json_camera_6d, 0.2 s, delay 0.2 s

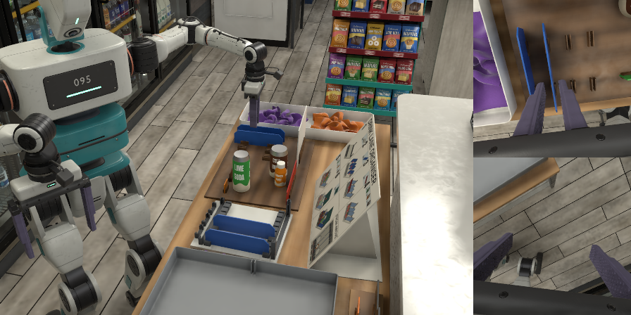R -379 172 1106, 1 85 53, -78 34 -52, 128. L 64 -127 1826, 1 85 53, -25 52 -82, 23. Base. Camera 968, -1 -85 -53
{"right": {"position": [-0.379, 0.172, 1.106], "rotation": [0.623, 0.411, -0.666, -0.782, 0.337, -0.524], "gripper": 0.128}, "left": {"position": [0.064, -0.127, 1.826], "rotation": [0.968, 0.129, -0.213, -0.249, 0.518, -0.818], "gripper": 0.023}, "base": [0.000, 0.000, 0.000]}

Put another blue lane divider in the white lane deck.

{"right": {"position": [-0.379, 0.172, 1.106], "rotation": [0.623, 0.411, -0.666, -0.782, 0.337, -0.524], "gripper": 0.128}, "left": {"position": [0.064, -0.122, 1.830], "rotation": [0.969, 0.126, -0.214, -0.248, 0.521, -0.816], "gripper": 0.020}, "base": [0.000, 0.000, 0.000]}
